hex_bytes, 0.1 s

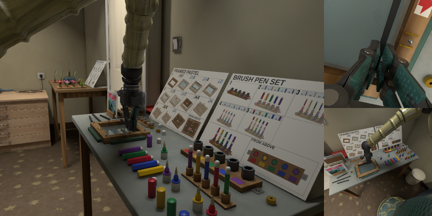R -125 283 997, -2 100 4, 88 0 47, 7. Camera 1124, 0 21 98, 100 -2 0

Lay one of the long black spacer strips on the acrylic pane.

8037FA83C7FF7E57FFFFF
